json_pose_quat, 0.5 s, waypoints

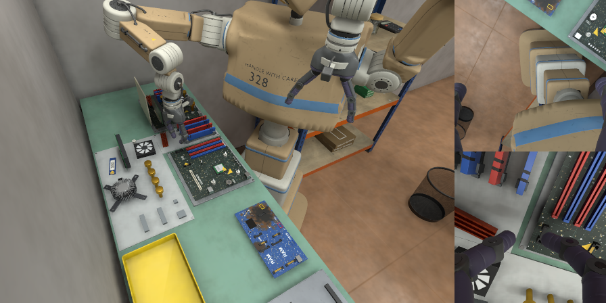R 276 -288 61, -1 1 -100, 29 96 0, 25, tips 0 -23 146, 0 19 146. L 279 153 352, 0 0 -100, 0 -100 0, 126, tips 0 75 146, 0 -74 147. Base. Camera 846 180 719, -64 -30 -71, -45 89 3
{"right": {"position": [0.276, -0.288, 0.061], "rotation": [0.003, -0.145, -0.989, -0.003], "gripper": 0.025, "thumb": [0.000, -0.023, 0.146], "index": [0.000, 0.019, 0.146]}, "left": {"position": [0.279, 0.153, 0.352], "rotation": [0.001, -1.000, 0.000, 0.001], "gripper": 0.126, "thumb": [0.000, 0.075, 0.146], "index": [0.000, -0.074, 0.147]}, "base": [0.000, 0.000, 0.000]}

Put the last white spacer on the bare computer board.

{"right": {"position": [0.311, -0.422, 0.059], "rotation": [0.002, 0.156, -0.988, -0.001], "gripper": 0.023, "thumb": [0.000, -0.020, 0.146], "index": [0.000, 0.020, 0.147]}, "left": {"position": [0.279, 0.152, 0.352]}, "base": [0.000, 0.000, -0.001]}
